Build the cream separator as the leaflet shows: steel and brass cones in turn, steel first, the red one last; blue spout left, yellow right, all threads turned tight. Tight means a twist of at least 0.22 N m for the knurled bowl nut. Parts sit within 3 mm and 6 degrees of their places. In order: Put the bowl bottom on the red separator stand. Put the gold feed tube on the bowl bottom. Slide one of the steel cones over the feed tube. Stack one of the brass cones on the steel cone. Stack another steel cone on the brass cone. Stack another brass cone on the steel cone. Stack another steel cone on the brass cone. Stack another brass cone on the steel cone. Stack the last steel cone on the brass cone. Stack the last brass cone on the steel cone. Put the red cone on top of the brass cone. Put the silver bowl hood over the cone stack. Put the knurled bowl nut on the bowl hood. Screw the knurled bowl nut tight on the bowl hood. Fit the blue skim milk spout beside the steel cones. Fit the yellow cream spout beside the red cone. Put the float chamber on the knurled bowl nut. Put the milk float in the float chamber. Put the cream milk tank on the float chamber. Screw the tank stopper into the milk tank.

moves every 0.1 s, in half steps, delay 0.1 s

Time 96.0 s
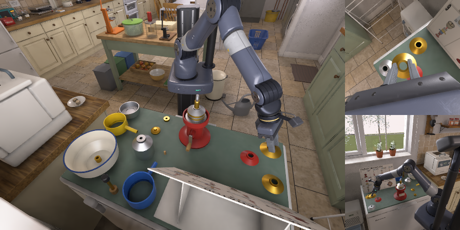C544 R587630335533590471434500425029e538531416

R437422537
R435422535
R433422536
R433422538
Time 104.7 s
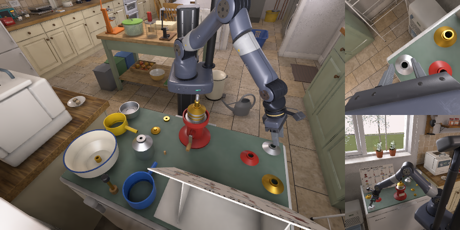C544 R604642350533590471434500425047e549534419

hold
R496498501
hold
hold
hold
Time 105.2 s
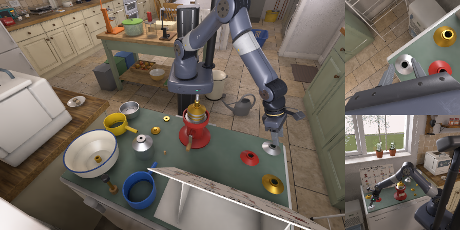C544 R604642350533590471434500425047e549534420

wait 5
R500516502
R500532502500500500495
R500538502
R498536502498500500493
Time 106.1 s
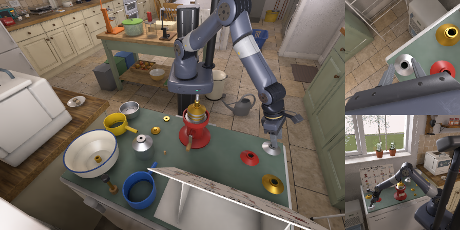C544 R604647350532590472434500425043e550536418

R498530502
R498522502
R498510500
hold
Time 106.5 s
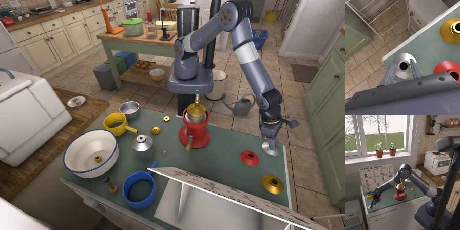C544 R604653350532590471434499425040e552540416

hold
R498498502500500498460
hold
R498498502500500500500
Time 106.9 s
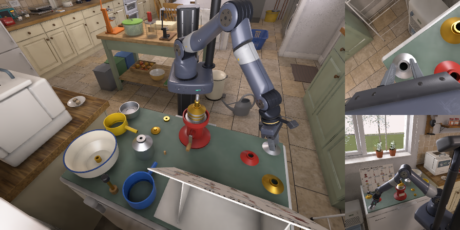C544 R604653350533590471434500425035e552540416

hold
R498500502
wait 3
R496480503
R492456503
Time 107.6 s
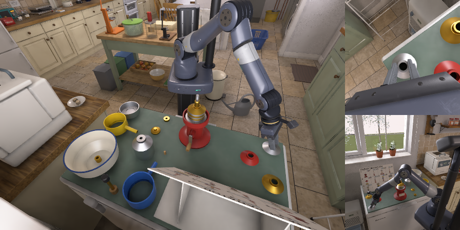C544 R604653350533590471434500425029e552540416

R481430505
R467414510
R452408514
R442412516
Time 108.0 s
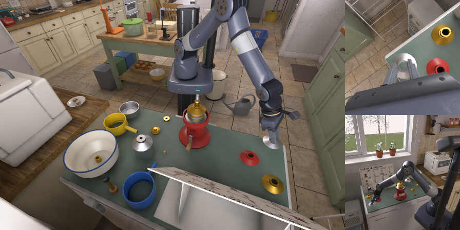C544 R600640351533590471434500425029e546531421

R436416517
R432420518
R430420518
R428422520
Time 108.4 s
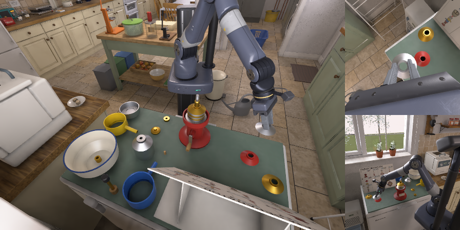C544 R586621354533590471434500425029e535518431

R428422520
R428422518
R424424519
R420428522
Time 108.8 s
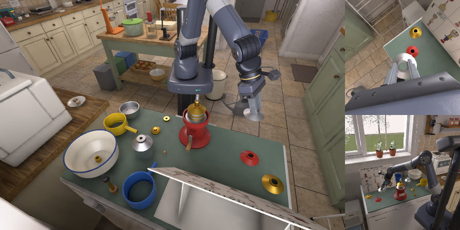C544 R573607358533590471434500425029e524509443

R417436522
R413442523
R409454524
R403464525
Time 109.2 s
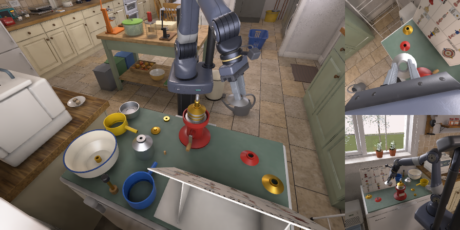C544 R553590362533590471434500425029e516504455

R399480525
R401492525
R407498524
R420506522
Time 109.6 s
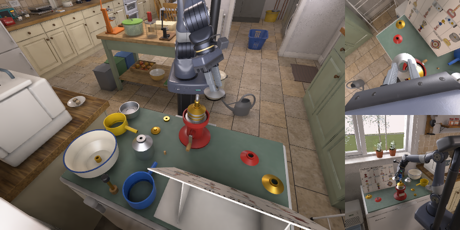C544 R531585367533590471434500425029e510501463

R447514513
R475520506
R492514503
hold
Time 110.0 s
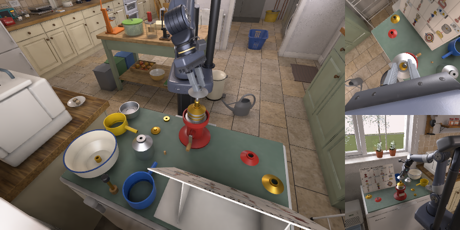C544 R519588370533590471434500425029e508501464

hold
hold
hold
R500500500
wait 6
R498508500
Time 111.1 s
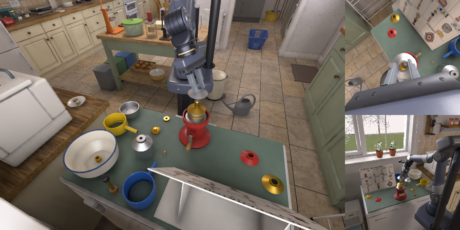C544 R519589370533590471434499425029e508501464

R498520502
R498536502
R498546502
R498542502
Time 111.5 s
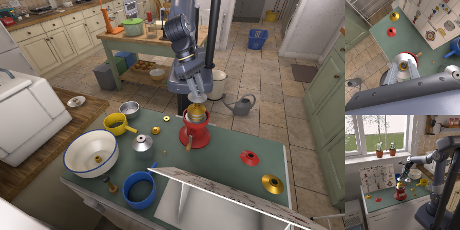C544 R519595370533590471434500425029e508502462

R500530502
R500522502
R498520500
R498522500
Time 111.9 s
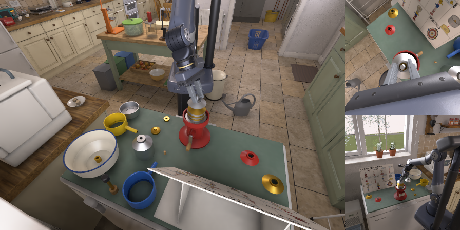C544 R519601370533590471434500425029e508503458

R498526502
R500524502
R500516502
R500508502
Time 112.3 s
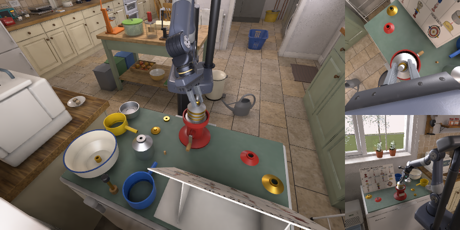C544 R519607370533590471434499425029e507503455

hold
R498500500
hold
R498500500502500500518
hold
R500500500500500500500
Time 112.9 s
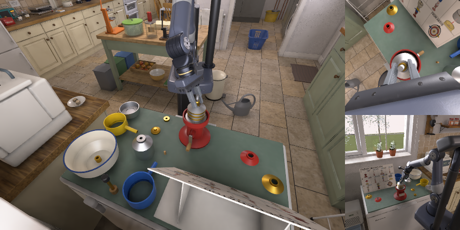C544 R519607370533590471434500425029e507504454

hold
hold
R498498502
hold
hold
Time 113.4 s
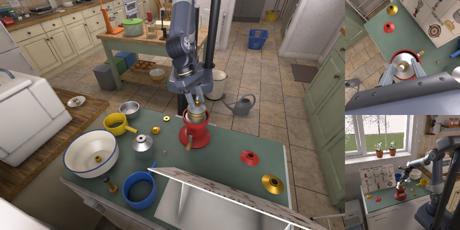C544 R519607370533590471434500425047e507504454

hold
R500480502
R500460500
R498442500
R500432500
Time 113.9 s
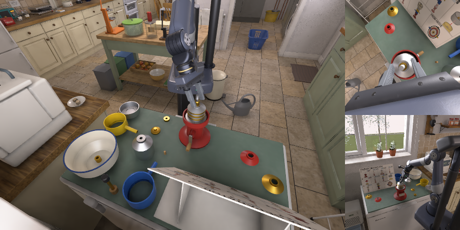C544 R519604370533590471434500425047e507503456

R509446492
R519468483
R537498465
R551522453
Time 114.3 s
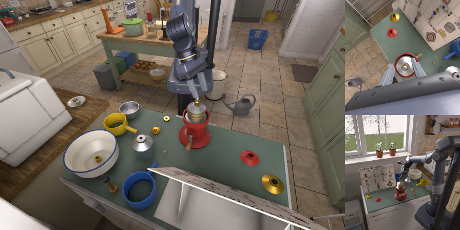C544 R521592368533590471434500425047e508502460

R560540445
R562548445
R563550443
R563550443
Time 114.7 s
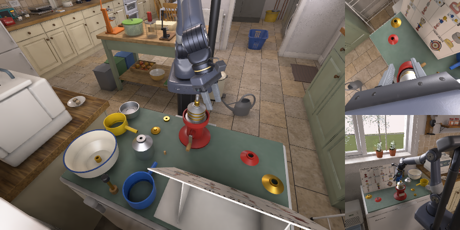C544 R534600357533590472434500425047e511506447

R565552442
R563552443
R563550443
R563552443
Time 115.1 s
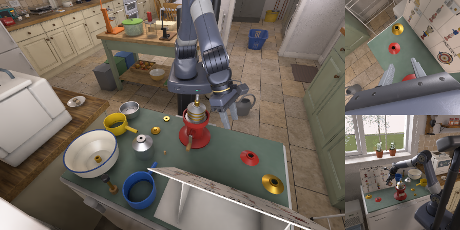C544 R549611344533590472434500425047e517514432

R564552445
R563550443
R561550443
R562550445
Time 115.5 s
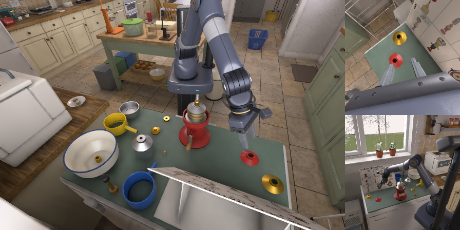C544 R563623332533590472434500425047e526526417

R562548445
R562548445
R558548448
R553542453
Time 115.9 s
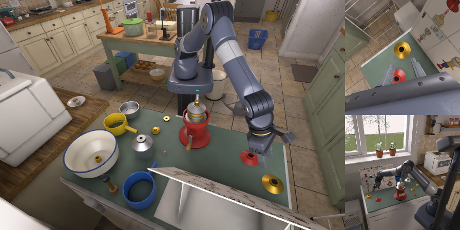C544 R578634319533590472434500425047e534542406

R538530463
R526518475
R512508490
R502502500
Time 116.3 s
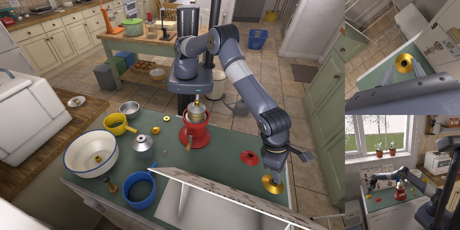C544 R587642311533590472434500425047e540556400

hold
hold
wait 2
R496496503
hold
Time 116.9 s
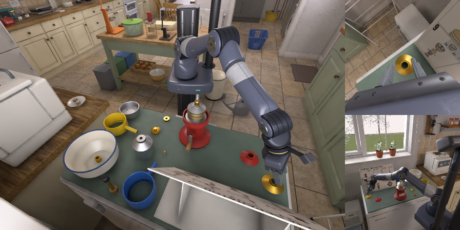C544 R588642310533590471434500425047e540557400

hold
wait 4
R498512502
R500530502500500500495
R500538502
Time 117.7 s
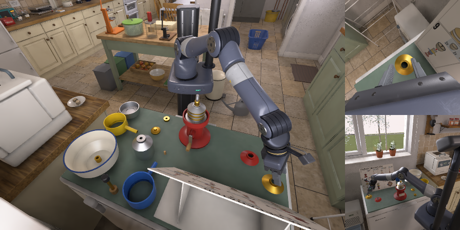C544 R588645310533590472434500425046e540557399

R498536502
R497528505
R498520502
R500510502
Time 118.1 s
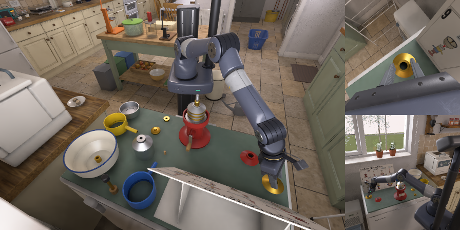C544 R588652310533590472434500425042e541562398

R498502502498500500497
hold
hold
hold
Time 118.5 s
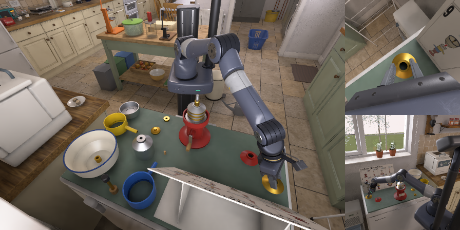C544 R588653310533590471434500425039e541563398

R498498502500500500461
hold
hold
hold
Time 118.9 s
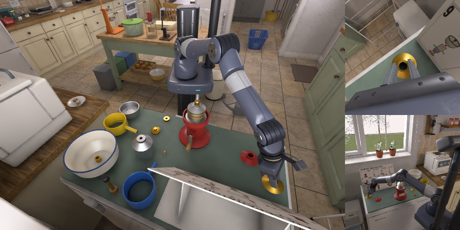C544 R588653310533590471434500425029e541563398

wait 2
R498476502
R495452505
R482426515
R470414527
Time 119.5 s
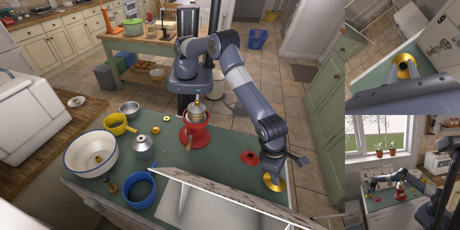C544 R588648311533590471434499425029e540559399

R460408537
R453410545
R447414547502500500500
R444418550
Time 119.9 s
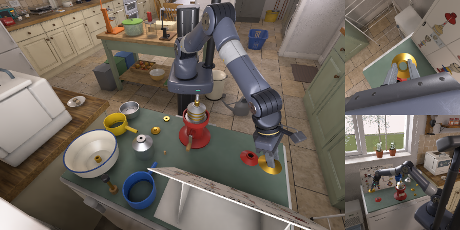C544 R578627319533590470434499425029e535541407

R442420552
R442422552
R442422552
R440422553
